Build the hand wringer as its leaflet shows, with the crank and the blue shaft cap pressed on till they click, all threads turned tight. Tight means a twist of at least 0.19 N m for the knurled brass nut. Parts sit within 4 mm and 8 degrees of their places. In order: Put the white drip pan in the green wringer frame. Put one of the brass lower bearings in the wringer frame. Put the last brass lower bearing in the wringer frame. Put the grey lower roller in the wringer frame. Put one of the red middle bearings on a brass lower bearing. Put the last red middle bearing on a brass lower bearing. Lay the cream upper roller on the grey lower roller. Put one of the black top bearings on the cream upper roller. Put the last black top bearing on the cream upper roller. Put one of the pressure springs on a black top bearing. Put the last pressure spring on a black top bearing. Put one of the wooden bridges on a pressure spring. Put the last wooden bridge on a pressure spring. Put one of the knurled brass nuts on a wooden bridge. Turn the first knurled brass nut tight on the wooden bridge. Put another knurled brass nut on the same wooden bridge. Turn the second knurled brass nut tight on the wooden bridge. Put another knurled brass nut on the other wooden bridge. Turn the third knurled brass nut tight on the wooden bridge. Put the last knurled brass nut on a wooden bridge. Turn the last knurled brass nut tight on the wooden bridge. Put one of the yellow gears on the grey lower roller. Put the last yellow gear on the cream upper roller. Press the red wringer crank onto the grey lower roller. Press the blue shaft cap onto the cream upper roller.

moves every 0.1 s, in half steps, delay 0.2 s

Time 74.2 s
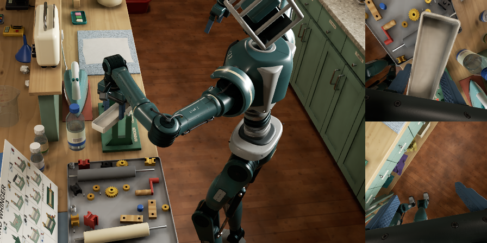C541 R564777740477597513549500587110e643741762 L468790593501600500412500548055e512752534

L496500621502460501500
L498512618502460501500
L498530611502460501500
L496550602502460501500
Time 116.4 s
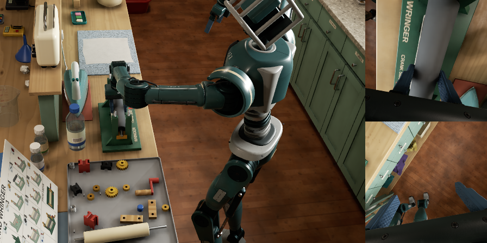C541 R564777740477597513549500587110e643742763 L466836649500600500402500481045e489758581

L500498500
hold
hold
hold
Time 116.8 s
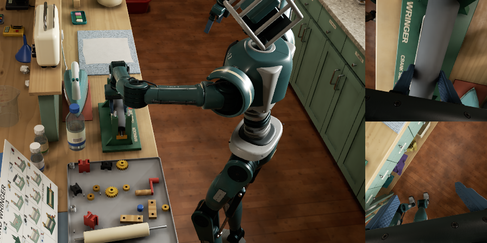C541 R563778740478597513549500587110e643742763 L466837649500600499402500481045e489758582

hold
L501492504
L500494506
L500498506
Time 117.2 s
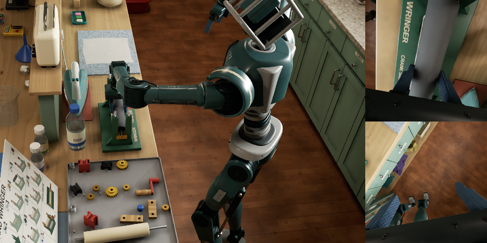C541 R563777740477597513549500587110e643742763 L466837649500600499402500481045e489758582

L499502508502502501500
L499504508
L501506509
L501510509
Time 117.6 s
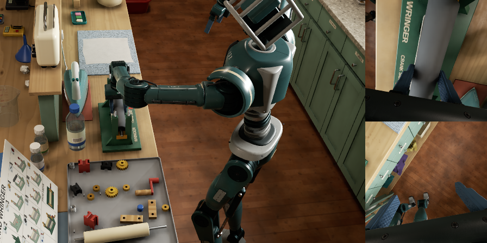C541 R564777740477597513549500587110e643742763 L466837649500600498402500481045e489758582

L500496500500500500500
hold
hold
hold
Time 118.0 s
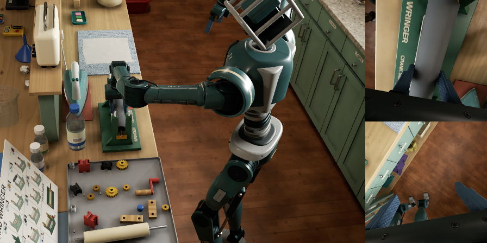C541 R564778740477597513549500587110e643742763 L466837649500600498402500481045e489758583

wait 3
L502496501502500501500
L503496499504500499500
L503502499
L502508501
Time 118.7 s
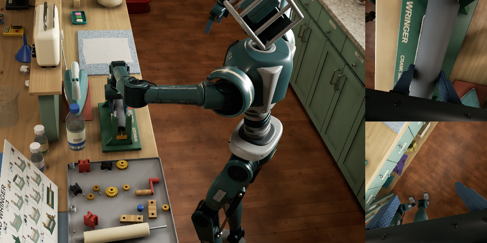C541 R564777740477597513549500587110e643742763 L466837649500600498402500481045e489758582

L500512500504500501500
L500512500
L500510500
L500510500
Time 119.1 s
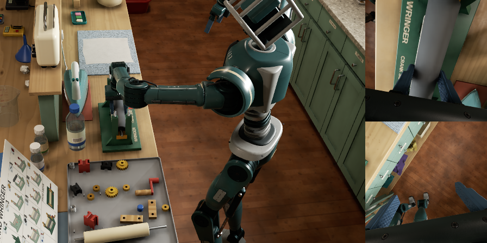C541 R564777740477597513549500587110e643742763 L466838649501600499402500481045e489759582

L500510500
L500496500500500500500
hold
hold
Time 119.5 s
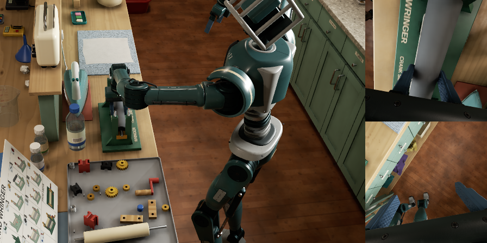C541 R564777740477597513549500587110e643742763 L466840649500600500402500481045e489760582

hold
hold
hold
L500500500500500500510
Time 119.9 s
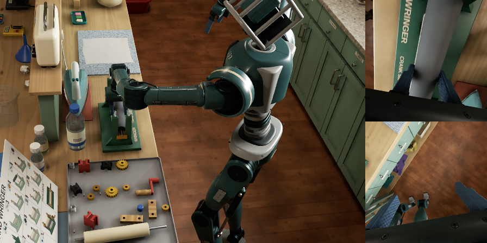C541 R564777740477597513549500587110e643742763 L466840649500600500402500481045e489760582

L501500498500500500509
hold
hold
hold
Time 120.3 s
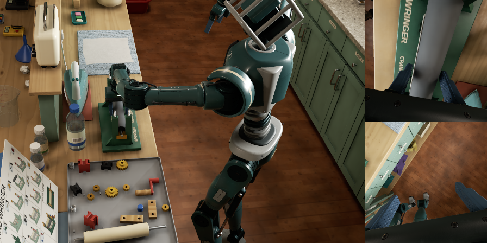C541 R564777740477597513549500587110e643742763 L466840649500600500402500481054e489760581

L500490500
L500478500
L499454496
L500434487500496500500
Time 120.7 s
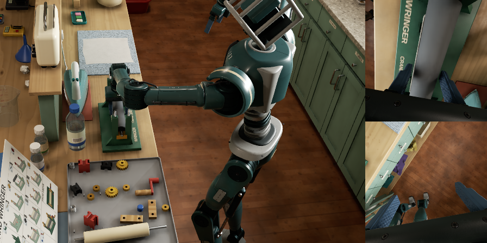C541 R564777740477597513549500587110e643742763 L466838649500600500402500481054e489759581

L499416472500492500500
L497408454500488500500
L497404442500484500500
L495404435498482499489
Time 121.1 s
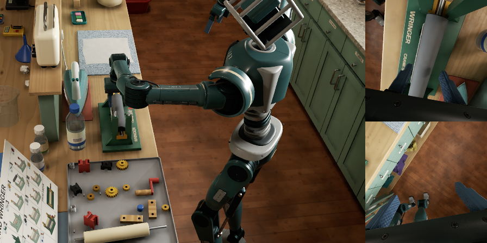C541 R564777740477597513549500587110e643742763 L466823645500600500403500477054e490753576

L495414428498482499500e525464439
L494428420498482499500
L493454404498480499500
L493478392500480500500
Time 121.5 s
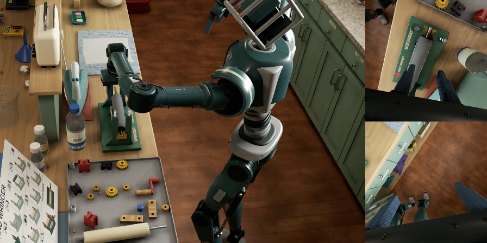C541 R564777740477597513549500587110e643742763 L465803630500600500407500464043e495746563

L491492385500480500500
L492498383500482500500
L491506385498482499500
L491514385498482499500
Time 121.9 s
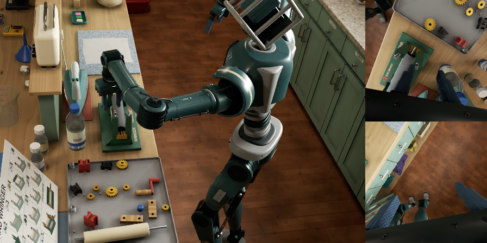C541 R564777740477597513549500587110e643742763 L463798607500600501413500451043e504747545

L490526389498480499500
L491538391500480500500
L492546394500482500500
L492552396500482500500
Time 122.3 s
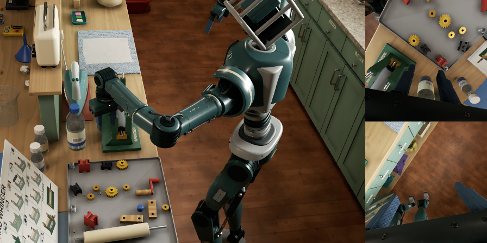C541 R564777740477597513549500587110e643742763 L461803582500600500421500439043e515753532

L491552397500482500500
L492552396500480500500
L492552396500480500500
L492554396500482500500
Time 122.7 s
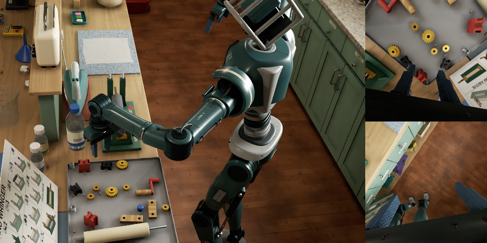C541 R564777740477597513549500587110e643742763 L460814559500600501430500429043e525758524

L492554396500482500500e517510493
L492554396500480500500e510508497
L490550401500482500500e499504502
L491546408499484502500e492502504
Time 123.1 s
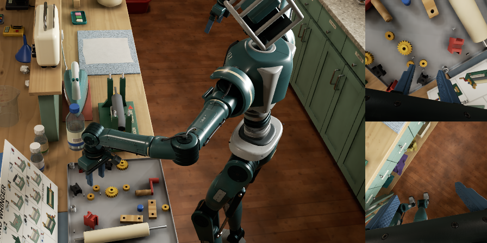C541 R564778740477597513549500587110e643742763 L458825536500600501441501419043e531760521

L493538428499486502500
L495526452498492499500
L498512476498496499500
hold
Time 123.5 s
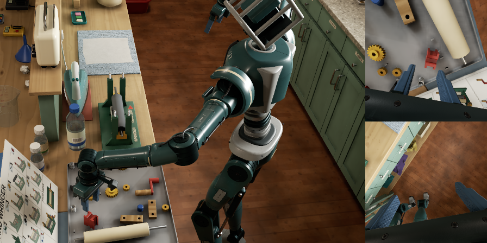C541 R564777740477597513549500587110e643742763 L457834517500600501450501413043e530760521

hold
hold
hold
hold
hold
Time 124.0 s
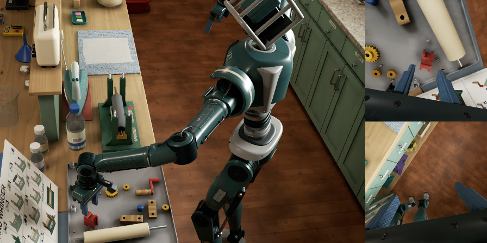C541 R564777740477597513549500587110e643742763 L457835516500600500451500413043e529760522

L499502502
hold
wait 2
L501510498
L501520496
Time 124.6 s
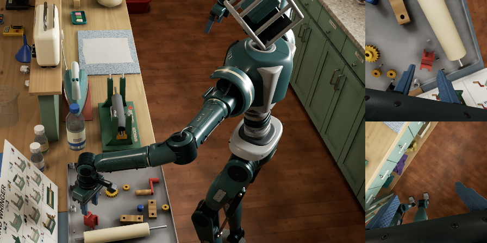C541 R564777740477597513549500587110e643742763 L456835516500600500451500413043e529760522

L501534496
L501542496
L503542497
L501534498
